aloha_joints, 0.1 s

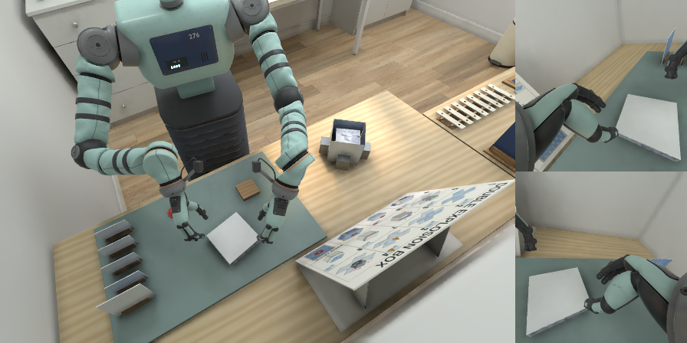R joints 49 34 -37 101 52 -96 118, 586 -108 101, 17 42 -89, 88 -47 -5, 39, tips 13 14 104, 18 66 105, 3 65 105. L joints 60 14 -15 61 70 -82 38, 646 35 101, -18 -41 -89, -95 32 5, 40, tips 13 -13 104, 18 -65 105, 4 -66 105. Torso joints 240. Base. Camera 935 -32 740, -58 15 -80, 34 94 -7
[1.056, 0.243, -0.262, 1.057, 1.224, -1.425, 0.659, 0.50, 0.013, -0.013, 0.104, 0.018, -0.065, 0.105, 0.004, -0.066, 0.105, 0.856, 0.588, -0.643, 1.758, 0.901, -1.674, 2.062, 0.49, 0.013, 0.014, 0.104, 0.018, 0.066, 0.105, 0.003, 0.065, 0.105, 0.240, 0.000, 0.000, 0.000]

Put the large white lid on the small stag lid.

[1.046, 0.238, -0.265, 1.045, 1.214, -1.403, 0.640, 0.50, 0.013, -0.012, 0.104, 0.018, -0.065, 0.105, 0.004, -0.066, 0.105, 0.843, 0.585, -0.651, 1.751, 0.877, -1.649, 2.054, 0.49, 0.013, 0.014, 0.104, 0.018, 0.065, 0.105, 0.003, 0.066, 0.105, 0.240, 0.000, 0.000, 0.000]
